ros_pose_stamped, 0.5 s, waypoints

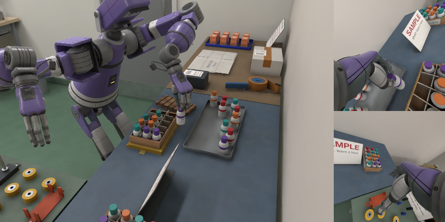R 330 -540 274, 0 -1 -100, 86 -50 0, 96, tips 15 -12 123, 21 106 124, 4 106 125, -13 107 122. L 491 -37 164, 0 0 -100, -94 34 0, 16, tips 16 -30 124, 24 -60 125, 6 -62 125, -10 -42 57. Base. Camera 1017 -839 741, -51 68 -53, 81 59 -2
right_pose: {position: {x: 0.3301, y: -0.5396, z: 0.2738}, orientation: {x: 0.867, y: 0.499, z: -0.002, w: 0.002}}
right_gripper: {position: 0.0960}
right_thumb: {thumb_x: 0.0150, thumb_y: -0.0120, thumb_z: 0.1231}
right_index: {index_x: 0.0211, index_y: 0.1056, index_z: 0.1242}
right_middle: {middle_x: 0.0040, middle_y: 0.1063, middle_z: 0.1253}
right_ring: {ring_x: -0.0125, ring_y: 0.1067, ring_z: 0.1216}
left_pose: {position: {x: 0.4908, y: -0.0371, z: 0.1636}, orientation: {x: -0.574, y: 0.819, z: -0.001, w: 0.001}}
left_gripper: {position: 0.0160}
left_thumb: {thumb_x: 0.0156, thumb_y: -0.0303, thumb_z: 0.1241}
left_index: {index_x: 0.0238, index_y: -0.0604, index_z: 0.1254}
left_middle: {middle_x: 0.0063, middle_y: -0.0623, middle_z: 0.1254}
left_ring: {ring_x: -0.0099, ring_y: -0.0415, ring_z: 0.0566}
base: {forward: 0.0000, left: 0.0000, turn_left: 0.000}

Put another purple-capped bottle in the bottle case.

right_pose: {position: {x: 0.3300, y: -0.5398, z: 0.2735}, orientation: {x: 0.867, y: 0.499, z: -0.001, w: 0.002}}
left_pose: {position: {x: 0.4401, y: -0.1118, z: 0.1595}, orientation: {x: -0.574, y: 0.819, z: -0.001, w: -0.001}}
left_gripper: {position: 0.0014}
left_thumb: {thumb_x: 0.0165, thumb_y: -0.0440, thumb_z: 0.1203}
left_index: {index_x: 0.0227, index_y: -0.0548, index_z: 0.1237}
left_middle: {middle_x: 0.0057, middle_y: -0.0552, middle_z: 0.1225}
left_ring: {ring_x: -0.0099, ring_y: -0.0420, ring_z: 0.0561}
base: {forward: 0.0000, left: -0.0001, turn_left: 0.000}
